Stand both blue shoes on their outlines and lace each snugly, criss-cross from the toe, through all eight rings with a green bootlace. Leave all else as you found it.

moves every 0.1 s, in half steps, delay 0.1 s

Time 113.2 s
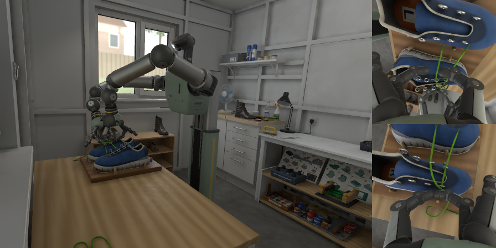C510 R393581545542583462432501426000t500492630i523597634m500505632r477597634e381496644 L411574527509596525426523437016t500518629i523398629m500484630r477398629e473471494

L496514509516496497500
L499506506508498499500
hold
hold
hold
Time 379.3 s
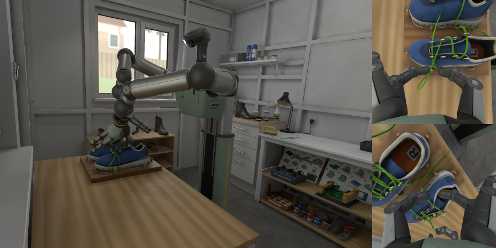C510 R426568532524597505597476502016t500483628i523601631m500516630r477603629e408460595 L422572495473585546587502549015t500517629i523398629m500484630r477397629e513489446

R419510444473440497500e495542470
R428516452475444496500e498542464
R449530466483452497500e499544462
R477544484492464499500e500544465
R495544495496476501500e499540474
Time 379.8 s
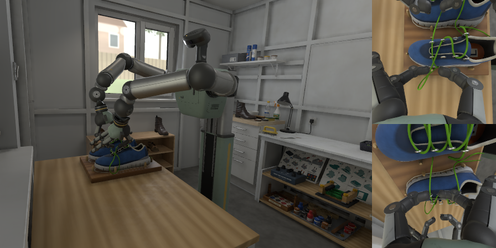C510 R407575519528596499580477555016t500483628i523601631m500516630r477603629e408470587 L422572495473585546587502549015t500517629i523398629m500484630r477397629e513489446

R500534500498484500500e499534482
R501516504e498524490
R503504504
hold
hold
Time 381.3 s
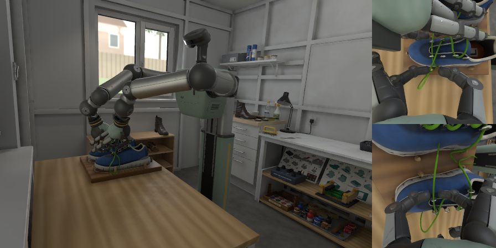C510 R412582512534590527577457548013t500484628i523599632m500514630r477602629e428486555 L422572495473585546587502549015t500517629i523398629m500484630r477397629e513489446

Rt500502499i500502498m500497499r500499501e506510497
R501500506500500500500t500500501i500503498m500502502r500501499
Rt500501500i500505496m500500501
Rt500504500m500496501
Rt500505500
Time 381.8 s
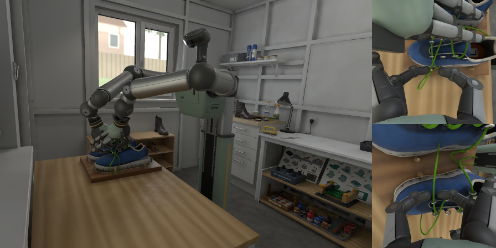C510 R412583513534590527576456548010t500485629i523601631m500513631r477601631e428486555 L422572495473585546587502549015t500517629i523398629m500484630r477397629e513489446

Rm500495500
Rt500504500m500495500
Rt500504500m500495500
Rm500495500
Rt500504500m500495500
Rt500505500m500494499
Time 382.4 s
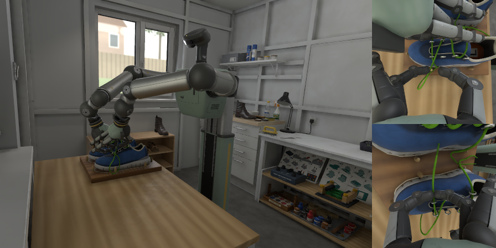C510 R412583513534590527576456548000t500491631i523601630m500506633r477601631e428486555 L422572495473585546587502549015t500517629i523398629m500484630r477397629e513489446

Rt500503500m500496499
Rt500504497i500500499m500492495r500501499
Rt500508494i500497502m500486491r500498502
Rt500511492i500494505m500482487r500494504
R501498506i500494505r500493506
Ri500495504r500493506
Ri500496503r500496503
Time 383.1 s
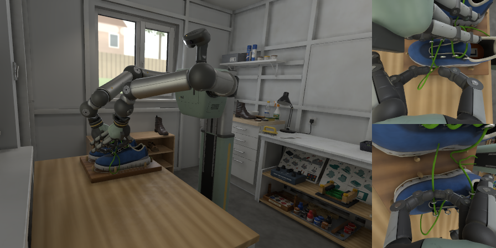C510 R412583513534590527576456548000t500491630i523593637m500506632r477594637e428486555 L422572495473585546587502549015t500517629i523398629m500484630r477397629e513489446

R503498506r500496502
Ri500497502
Rr500499501
hold
hold
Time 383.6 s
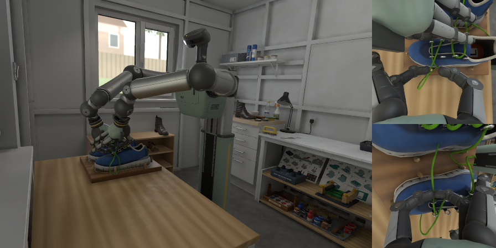C510 R412583513534590527576456548000t500491630i523589640m500506632r477587642e427486556 L422572495473585546587502549015t500517629i523398629m500484630r477397629e513489446

Ri500499500
hold
Ri500498501r500501499
Ri500496502
Ri500494503
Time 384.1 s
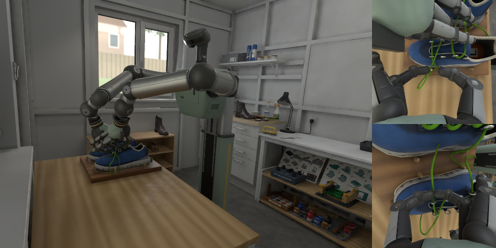C510 R412583513534590527576456548000t500491630i523587641m500506632r477587641e427486556 L422572495473585546587502549015t500517629i523398629m500484630r477397629e513489446

Ri500495502
Ri500496502
Ri500496502
Ri500496502
hold
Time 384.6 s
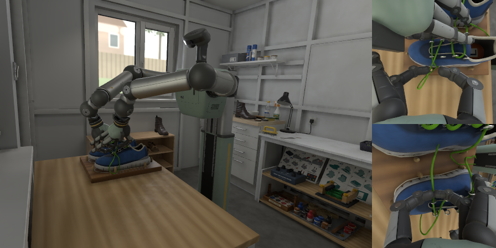C510 R412583513534590527576456548000t500491630i523580644m500506632r477585642e427486556 L422572495473585546587502549015t500517629i523398629m500484630r477397629e513489446

hold
hold
hold
R501486506496502503500 L501502504500502500500
R501470508491506506500 L499506506502504502500
R502448510483510507500 L498508511502506502500
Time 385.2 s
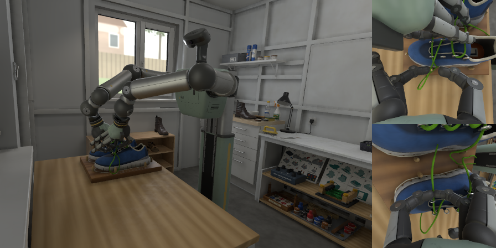C510 R412580513533591524578459547000t500491630i523578645m500506632r477585643e423483560 L422572495473584547588502548015t500517629i523398629m500484630r477397629e513490446

R501432508477510510500 L498510513502508502500
R499424508478512512500 L498510513502510502500
R498428511478512512500 L498510511502510502500
R489446526482508511500 L497510509502508502500
R474466545488506512500 L499512508502508502500
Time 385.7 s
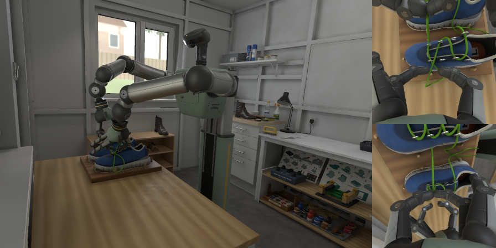C510 R410563516524597502586478546000t500491630i523578645m500506632r477584643e408470586 L421576498476583551592502540015t500517629i523398629m500484630r477397629e510492447

R457480567493504516500 L499510508502508502500
R447484581497500517500 L499508508502508500500
R442486586502498520500e491474565
R440490584506496523500e499472551
R440490582509494525500e502476542
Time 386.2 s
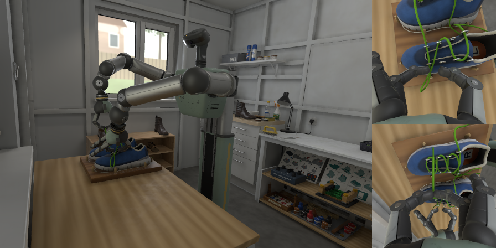C510 R395559536507600500589494546000t500491630i523578645m500506632r477584643e404463606 L420578499478582553593502536015t500517629i523398629m500484630r477397629e508493448

R436490585511492526500e503478538 L502498500
R438492582513492526500
R438492584513494526500
R439492580511494525500
R446490573508494521500
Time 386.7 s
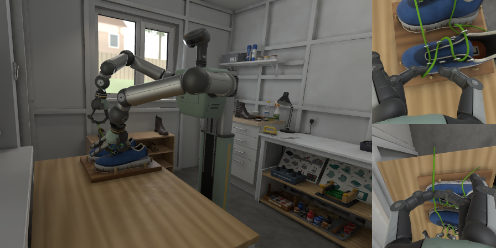C510 R377557558483598509585510552000t500491630i523578645m500506632r477584643e405458619 L420578499478582553593502536015t500517629i523398629m500484630r477397629e508493448

R461488556506496513500
R475486539e506492519
R482486526
R489490518
R494494511500500502500
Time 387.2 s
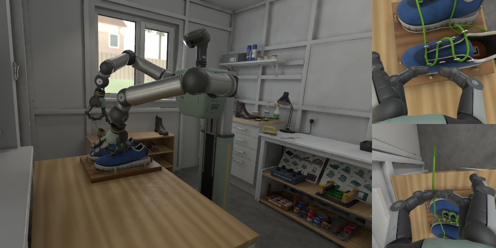C510 R369554568477597511583514554000t500491630i523578645m500506632r477584643e406457626 L420578499478582553593502536015t500517629i523398629m500484630r477397629e508493448

hold
hold
hold
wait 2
R504498497
hold
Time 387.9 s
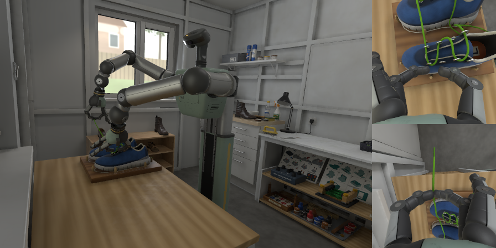C510 R369554569476596511583514554000t500491630i523578645m500506632r477584643e406457626 L420578499478582553593502536015t500517629i523398629m500484630r477397629e508493448

hold
hold
R501496504 L504496499496508503500
R497494507 L506490497493518505500
R497494509 L507482495485532509500e477460516
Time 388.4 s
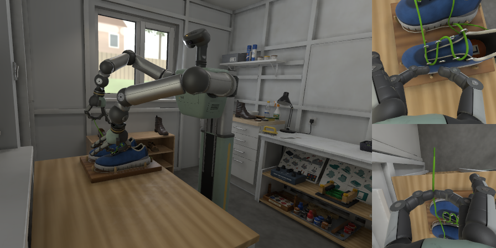C510 R369553569476596511583514554000t500491630i523578645m500506632r477584643e406457627 L421577498480583552595504530015t500517629i523398629m500484630r477397629e508492449

R497496509 L508478490476548512500
L510470488468564516500
R500498502500502500500 L514466485462574517500
R505496495498508498500 L513462483461578519500e466418547
R510496490496520499500 L516464485463580519500e476422545
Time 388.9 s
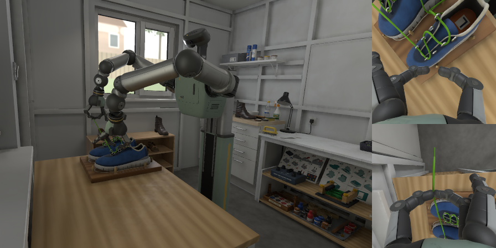C510 R368553569477597511584514552000t500491630i523578645m500506632r477584643e406456627 L423569495493594534593519468015t500517629i523398629m500484630r477397629e500473457

R518496478493538497500 L516470489469582520500e488434537
R526496465489554494500 L517476491476584523500e499446527
R532494454486570492500e496506458 L515484495486584525500e511468506
R537494449484584491500e500498455 L514490499494586525500e518492489
R539494446484590491500e500506464 L514498501502586524500e518504485
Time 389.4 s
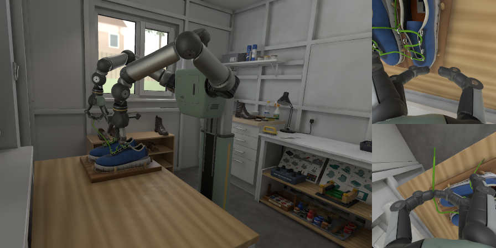C510 R375552560489599511599511498000t500491630i523578645m500506632r477584643e405457619 L427564493491597520538522410015t500517629i523398629m500484630r477397629e502461461

R539494446484592491500e499508472 L513504506508588523500e516520479
R537498449484592491500e498508476 L512508510512586520500e509524482
R538500450486592492500e495514483 L510510510515582518500e498528488
R540504454490592492500e491520485 L508512511517576515500e487530496
R542506454492594491500e495514483 L506514511517572515500e478524504
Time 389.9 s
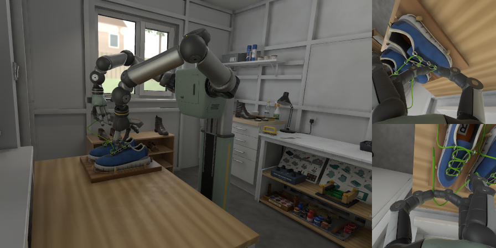C510 R386552546502600501563500422000t500491630i523578645m500506632r477584643e404460614 L430567495495592538459533415015t500517629i523398629m500484630r477397629e504466457

R541508456494592491500e494516481 L506518509515564514500e473526509
R544514460498594490500e493528481 L506522509512558512500e466526514
R544518462500594488500e490534479 L503530508508546509500e463528519
R544518462502592487500e496520476 L503534504503536506500e463530521
R542522462502586489500e497520474 L502534502500524502500e467528518
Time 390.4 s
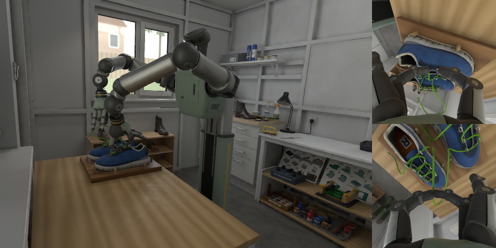C510 R397557534510599495481497402000t500491630i523578645m500506632r477584643e403465609 L430574497508589546422534448015t500517629i523398629m500484630r477397629e496473460

R544526462503582491500m500483488e493530475 L502528502500516500500
R540532460501570494500e492538477 L502516502
R532536464499556496500e495536472
R523532471500538498500
R515520481500522500500
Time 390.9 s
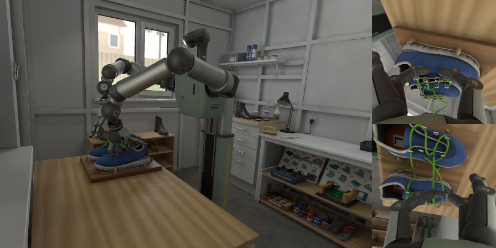C510 R406565524511599490430500428000t500491630i523578645m500506632r477584643e401473603 L430578497511589545418534453015t500517629i523398629m500484630r477397629e493475462

R508510490500510500500
hold
hold
R503498504498500500500
hold
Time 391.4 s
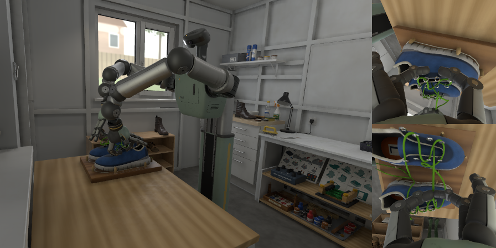C510 R407567523510599489427500432000t500491630i523578645m500506632r477584643e401474602 L431578497511589545418534453015t500517629i523398629m500484630r477397629e493475462

hold
hold
hold
R500500502
hold
R500498502
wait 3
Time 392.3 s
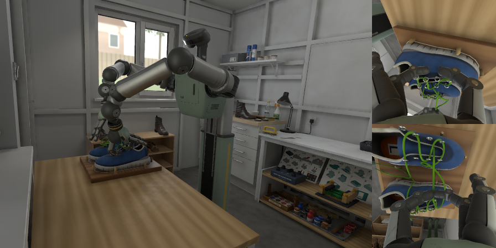C510 R406567523510599489427500432000t500491630i523578645m500506632r477584643e401474603 L430578497511589545418534453015t500517629i523398629m500484630r477397629e493475462

R510502500500496500500
R518506501500492500500
R520512498500492500500
R515514495
R509508496500498500500
hold
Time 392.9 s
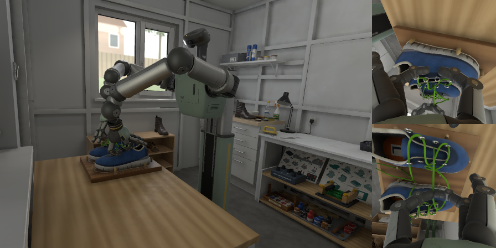C510 R410570522511599490430500428000t500491630i523578645m500506632r477584643e401476601 L431578497511589545418534453015t500517629i523398629m500484630r477397629e493475462

R502498502
hold
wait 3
R500504498
R499508494
R503510491
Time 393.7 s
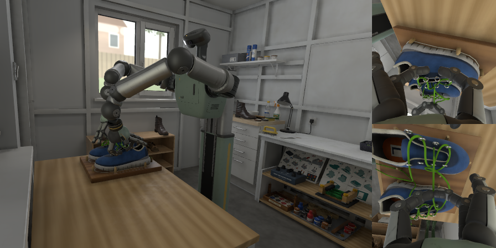C510 R410570521511599490431500428000t500491630i523578645m500506632r477584643e401477600 L431578497511589545418534453015t500517629i523398629m500484630r477397629e493475462

R508508490
R512506488
R514504485
R514508485495496495500
R512514486488492488500
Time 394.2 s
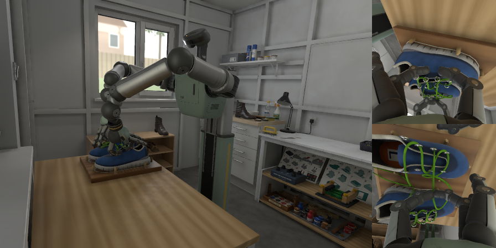C510 R412573518512599489431500428000t500491630i523578645m500506632r477584643e402479597 L431578497511589545418534453015t500517629i523398629m500484630r477397629e493475462

R508520486483490483500
R506524487478488480500
R506518489481490483500
R504512491486494488500
R503504495493496493500
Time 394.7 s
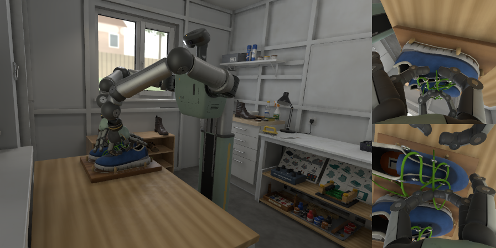C510 R414578514528593476438498422000t500491630i523578645m500506632r477585643e399487603 L430578497511589545418534453015t500517629i523398629m500484630r477397629e493475462

hold
hold
R502500502
hold
hold
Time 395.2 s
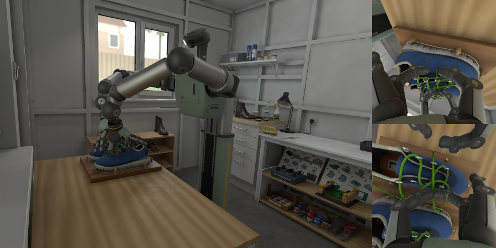C510 R414579513530592475439498421000t500491630i523578645m500506632r477585643e399488604 L430578497511589545418534453015t500517629i523398629m500484630r477397629e493475462

hold
L497500507502498500500
L492502512504492497500
L487504519503486495500
L484506523505484493500t500499500m500501500
L488508523t500498499m500502499r500501501
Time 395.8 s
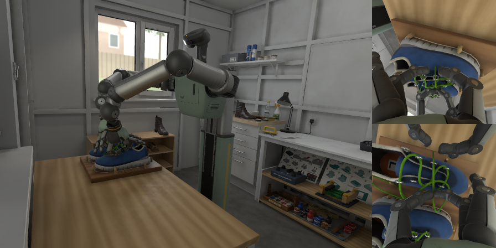C510 R414579513530592475439498421000t500491630i523578645m500506632r477585643e399488604 L427579500510587549424538448015t500517629i523398629m500484630r477397629e492478463

L497510515502494498500t500497498i500504503m500505498r500504504
L499504508t500500499i500499500m500501500r500501500
Lt500498499i500501501m500502499r500501501
Lt500501501i500497498m500499502r500498498
Lt500500501m500500501
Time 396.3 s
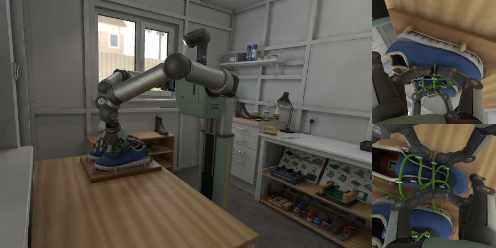C510 R414579513530592475439498421000t500491630i523578645m500506632r477585643e399488604 L426580502510586550426539446011t500515628i523398629m500487630r477398630e491480463

Lt500496501m500504501
hold
Lt500495500m500505500
Lt500496500m500505500
Lt500496500m500505500
Lt500496500m500505500
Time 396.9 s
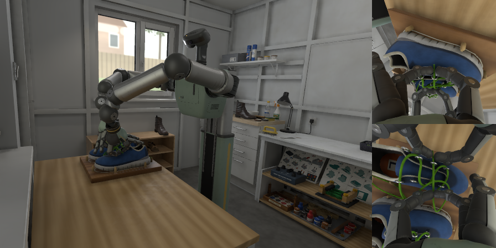C510 R414579513530592475439498421000t500491630i523578645m500506632r477585643e399488604 L426580502510586550426539446000t500510630i523397629m500493631r477398629e491480463

Lt500495500m500505500
Lt500495499m500506499
Lt500499498m500503498
Lt500495496i500502502m500509495r500502502
Lt500491494i500505504m500514491r500506505
Lt500489493i500507506m500516489
Li500507505r500506505
Li500506505r500506505
